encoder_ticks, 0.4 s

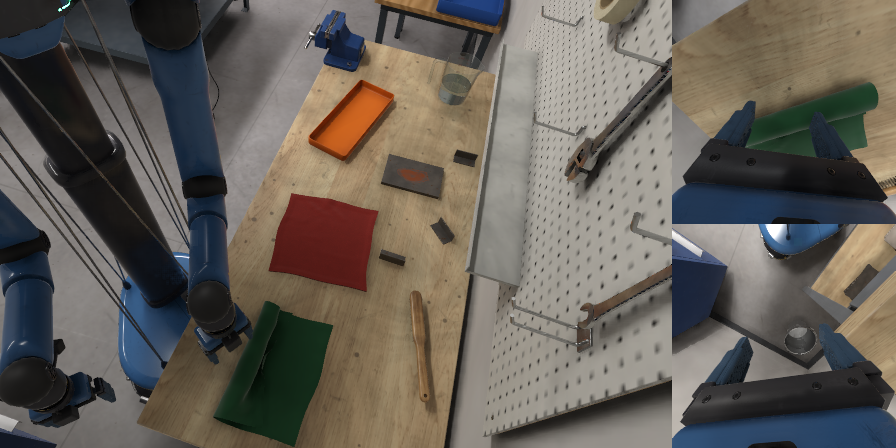R joints 15 -8 117 0 -108 0, 368 -293 947, 1 0 -100, 26 97 0, 94. L joints -30 13 96 -2 -107 27, 467 2 973, 6 1 -100, 5 100 1, 77. Torso joints 806. Base. Camera 779 -78 1930, -35 42 -84, 68 73 8
2219,1952,3376,2049,821,2047,94,1706,2198,3143,2020,836,2351,77,806,0,0,2048

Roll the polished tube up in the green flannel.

2219,1952,3377,2048,821,2047,94,1716,2191,3136,2046,819,2292,77,806,0,0,2048
